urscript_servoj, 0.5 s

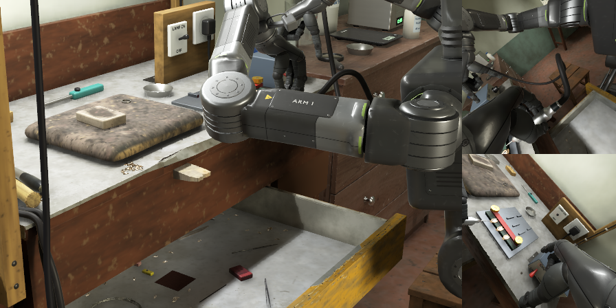R joints 130 71 -93 111 90 -78 30, 485 -314 1026, -1 -1 -100, 98 20 -1, 69, tips 21 -9 124, 17 107 123, 6 43 72, -10 40 64, -21 39 58. L joints 99 10 -66 85 112 -86 -30, 411 -88 986, -9 4 -99, 35 94 0, 19, tips 15 -29 124, 22 -63 126, 5 -63 125, -12 -62 122, -28 -59 109. Torso joints 181. Base. Camera -160 1397 1458, 40 -84 -36, -90 -44 2
servoj([2.2615, 1.2380, -1.6206, 1.9381, 1.5745, -1.3692, 0.5210]) # right
rq_move(72) # right
set_thumb([0.021, -0.009, 0.124]) # right
set_index([0.017, 0.107, 0.123]) # right
set_middle([0.006, 0.043, 0.072]) # right
set_ring([-0.010, 0.040, 0.064]) # right
set_little([-0.021, 0.039, 0.058]) # right
servoj([1.7314, 0.1669, -1.1486, 1.4760, 1.9557, -1.4962, -0.5200]) # left
rq_move(204) # left
set_thumb([0.015, -0.029, 0.124]) # left
set_index([0.022, -0.063, 0.126]) # left
set_middle([0.005, -0.063, 0.125]) # left
set_ring([-0.012, -0.062, 0.122]) # left
set_little([-0.028, -0.059, 0.109]) # left
set_torso([0.181])
set_base([0.000, 0.000, 0.0000])

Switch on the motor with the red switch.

rq_move(255) # right
set_thumb([0.034, 0.068, 0.106]) # right
set_index([0.024, 0.117, 0.118]) # right
set_middle([0.005, 0.041, 0.064]) # right
set_ring([-0.010, 0.038, 0.059]) # right
set_little([-0.021, 0.038, 0.055]) # right
servoj([1.7316, 0.1672, -1.1476, 1.4755, 1.9571, -1.4963, -0.5203]) # left
rq_move(243) # left
set_thumb([0.014, -0.053, 0.115]) # left
set_index([0.020, -0.049, 0.122]) # left
set_middle([0.004, -0.056, 0.123]) # left
set_ring([-0.012, -0.056, 0.120]) # left
set_base([0.000, 0.000, -0.0003])
